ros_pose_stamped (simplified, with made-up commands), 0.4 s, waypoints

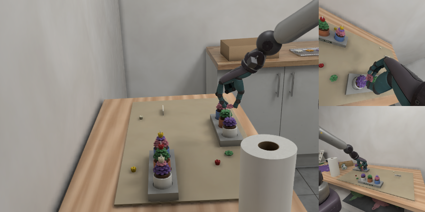R 476 36 148, 0 0 -100, 92 -39 0, 19, tips 15 29 124, 24 63 126, 6 64 125, -10 43 56, -22 42 51. Base. Camera 623 1150 575, 8 -93 -36, -100 -6 -5
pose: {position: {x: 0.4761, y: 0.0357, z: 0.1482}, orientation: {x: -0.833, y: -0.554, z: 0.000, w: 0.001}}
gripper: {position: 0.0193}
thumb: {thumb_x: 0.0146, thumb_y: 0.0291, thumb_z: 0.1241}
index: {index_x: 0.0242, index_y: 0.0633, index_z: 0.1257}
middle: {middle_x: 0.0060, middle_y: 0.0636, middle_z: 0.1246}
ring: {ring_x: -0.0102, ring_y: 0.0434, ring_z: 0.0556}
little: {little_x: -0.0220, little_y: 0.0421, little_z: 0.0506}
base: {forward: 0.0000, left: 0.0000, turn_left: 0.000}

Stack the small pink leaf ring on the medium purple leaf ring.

pose: {position: {x: 0.4755, y: 0.0357, z: 0.1373}, orientation: {x: -0.833, y: -0.554, z: 0.000, w: 0.001}}
gripper: {position: 0.0048}
thumb: {thumb_x: 0.0165, thumb_y: 0.0404, thumb_z: 0.1208}
index: {index_x: 0.0228, index_y: 0.0556, index_z: 0.1236}
middle: {middle_x: 0.0058, middle_y: 0.0593, middle_z: 0.1230}
ring: {ring_x: -0.0104, ring_y: 0.0428, ring_z: 0.0557}
little: {little_x: -0.0214, little_y: 0.0416, little_z: 0.0511}
base: {forward: -0.0002, left: 0.0000, turn_left: 0.000}
